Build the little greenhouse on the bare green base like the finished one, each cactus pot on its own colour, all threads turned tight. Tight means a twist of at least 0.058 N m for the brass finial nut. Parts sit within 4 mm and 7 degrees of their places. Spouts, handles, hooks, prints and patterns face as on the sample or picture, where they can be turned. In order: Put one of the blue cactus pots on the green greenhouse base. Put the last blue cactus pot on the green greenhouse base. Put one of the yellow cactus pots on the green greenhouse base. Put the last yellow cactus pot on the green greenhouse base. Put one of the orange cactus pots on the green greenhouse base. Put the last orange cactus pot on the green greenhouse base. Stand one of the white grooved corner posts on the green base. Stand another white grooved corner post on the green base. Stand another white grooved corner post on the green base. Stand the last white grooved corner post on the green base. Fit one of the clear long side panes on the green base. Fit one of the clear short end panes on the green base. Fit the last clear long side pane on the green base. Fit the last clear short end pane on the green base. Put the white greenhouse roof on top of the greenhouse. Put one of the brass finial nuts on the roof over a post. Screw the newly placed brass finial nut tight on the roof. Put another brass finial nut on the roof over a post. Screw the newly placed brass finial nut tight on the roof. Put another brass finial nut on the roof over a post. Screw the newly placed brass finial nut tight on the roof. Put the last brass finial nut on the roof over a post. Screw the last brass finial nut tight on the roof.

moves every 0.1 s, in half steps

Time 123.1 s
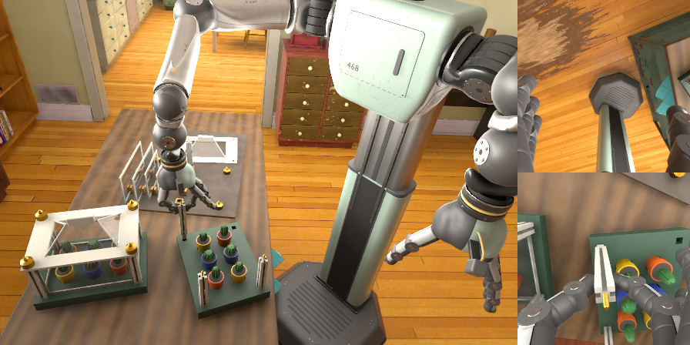C537 R463671428504600501593496537010t500486644i523578645m500513646r477584643e468565493 L584617341501600501409501541126t500576645i523426647m500426647r477426647e655531356

R501508502
R501508504
R501508504
hold
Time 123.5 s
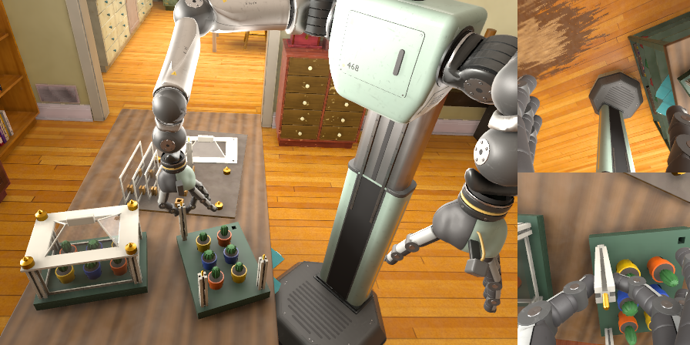C537 R463673428505600500593495536010t500486644i523578645m500513646r477584643e468567493 L584617341501600501409501541126t500576645i523426647m500426647r477426647e655531356

hold
hold
R501510502
R502518503
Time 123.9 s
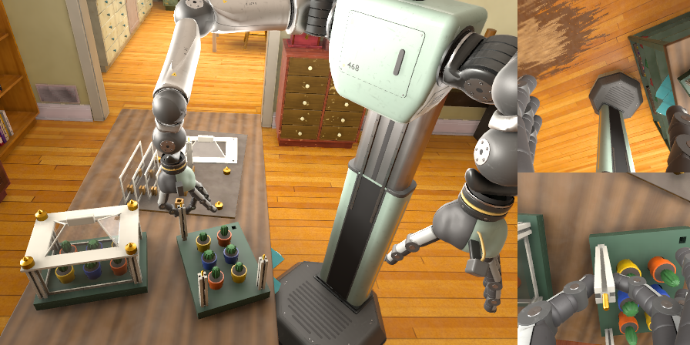C537 R463674428505600500593495536010t500486644i523578645m500513646r477584643e468567493 L585617341501600501409501541126t500576645i523426647m500426647r477426647e655531356

R501522504
R501526504
R501528504498500501500
R499528506
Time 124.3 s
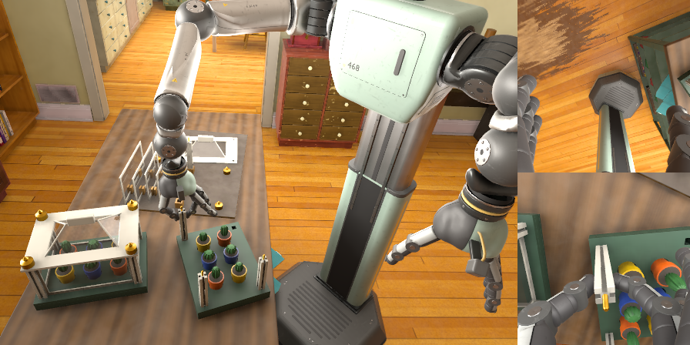C537 R463678428504600500593496536010t500486644i523578645m500513646r477584643e468569492 L585617341501600501409501541126t500576645i523426647m500426647r477426647e655531356

R501526507
R501524504
Rt500533479m500452462
hold
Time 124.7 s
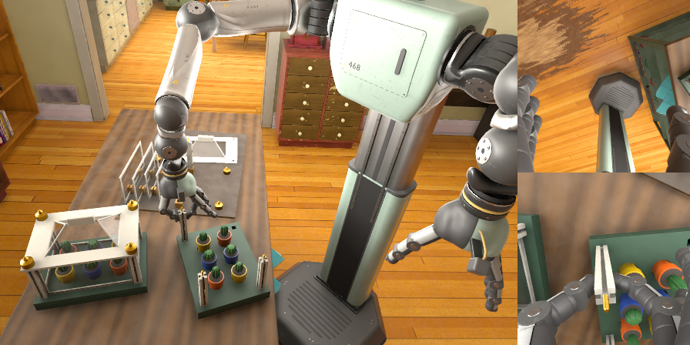C537 R463679428504600499593496536010t500486643i523578645m500514646r477584643e468570492 L585617342501600501409500541126t500576645i523426647m500426647r477426647e655531356

hold
hold
R502514506
R502508506498498501500
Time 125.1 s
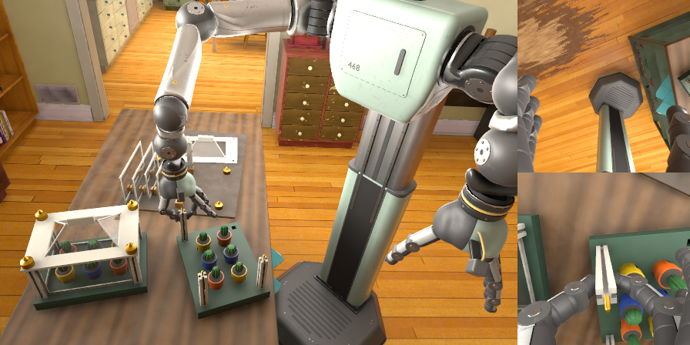C537 R463679428504600499593496536010t500487643i523578645m500514645r477584643e468570492 L585617341501600501409501541126t500576645i523426647m500426647r477426647e654531356

R499504506
R499500506497498500500
R501498504
Rt500525487m500460475r500504498
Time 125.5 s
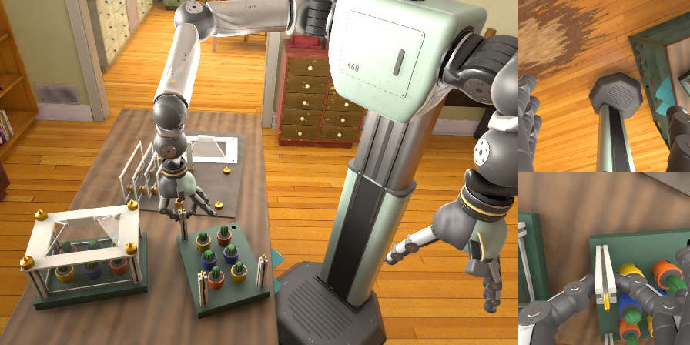C537 R463678428505600498593496537010t500487643i523578645m500514646r477584643e468570494 L584617341501600501409501541126t500576645i523426647m500426647r477426647e655531356

Rt500509496m500484494r500501499
Rt500500499m500500501r500499500
R501498504t500500499r500499501
Rt500500499m500500499
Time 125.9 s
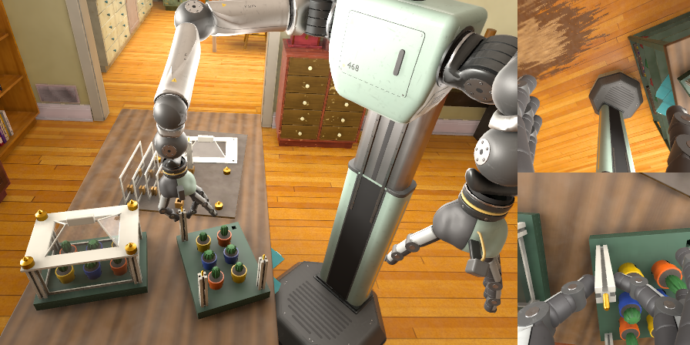C537 R463678428505600498593496537015t500484643i523578645m500516647r477584643e468570494 L584617341501600501409501541126t500576645i523426647m500426647r477426647e655531356

Rm500500499
R501500502t500497500i500505498m500503499r500502499
Rt500492501i500511494m500507500r500508495
Rt500489501i500516491m500508500r500512491
Rt500493501i500516490m500505500r500509494
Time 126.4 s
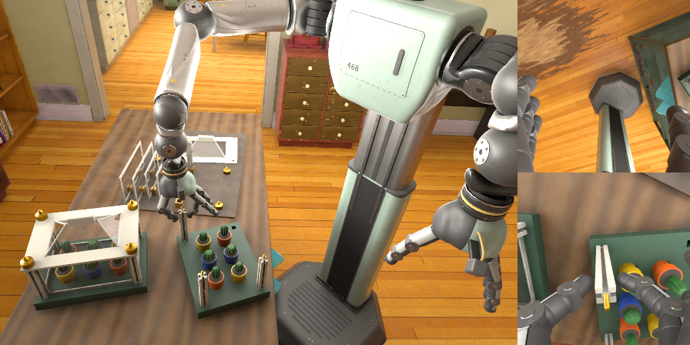C537 R463678428504600498593497537026t500478644i523587640m500522646r477590639e468570494 L584617341501600501409501541126t500576645i523426647m500426647r477426647e655531356

Ri500513491m500502500r500511491
Rt500499501i500509493
Rr500506495
Ri500503497r500504497
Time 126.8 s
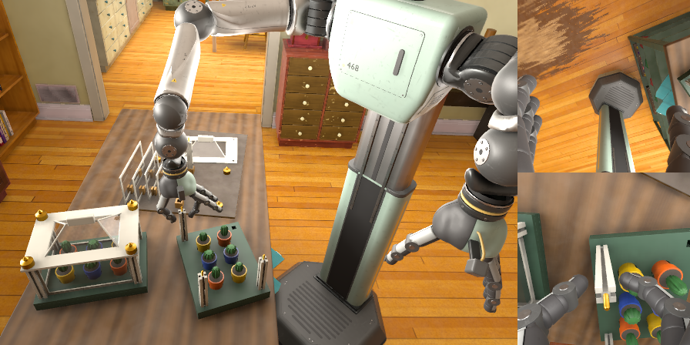C537 R463678428504600498593497537032t500475645i523600631m500524646r477600632e468570494 L584617341501600501409501541126t500576645i523426647m500426647r477426647e655531356

hold
R501496504i500501499r500501499
hold
hold
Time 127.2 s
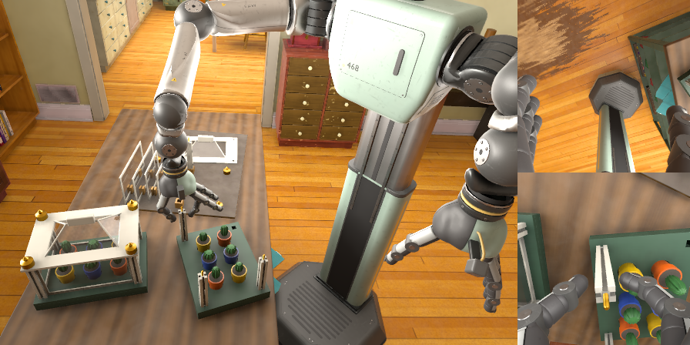C537 R463678428504600498593497537032t500475645i523602629m500524646r477601631e468569494 L584617341501600501409501541126t500576645i523426647m500426647r477426647e655531356

R501500502r500502498
R501498502
R501482502
R501464504
R499448518500502500500
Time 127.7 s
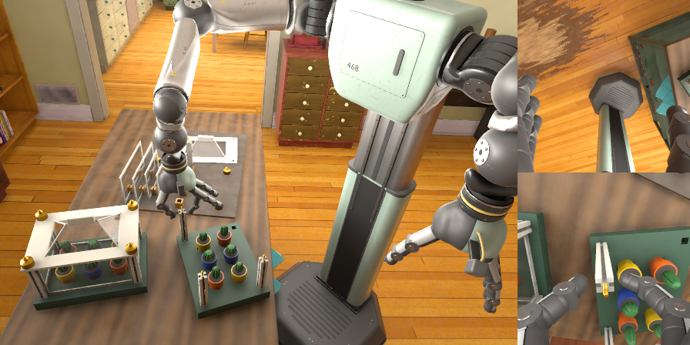C537 R463674428504600498593497537032t500475645i523602629m500524646r477601631e467567495 L584617341501600501409501541126t500576645i523426647m500426647r477426647e655531356

R498438537500506500500
R495452568500510500500
R493472595501512502500
R490486607501512502500e490488597
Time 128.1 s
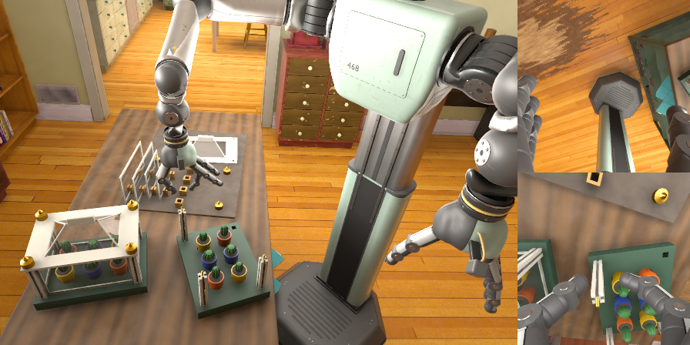C537 R462664444503600498595498530032t500475645i523602629m500524646r477601631e465562510 L585617341501600501409501541126t500576645i523426647m500426647r477426647e655531356

R490490607500512500500e497488596
R490492604500514500500
R492492606501514502500
R493492605501512502500
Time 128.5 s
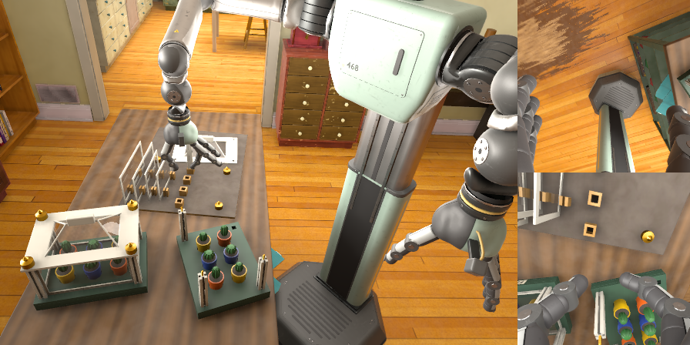C537 R459663464502600497598499521032t500475645i523602629m500524646r477601631e465561533 L584617341501600501409501541126t500576645i523426647m500426647r477426647e655531356

R492494606501512502500
R492496606501514502500
R492496603501514502500
R492498606501514502500
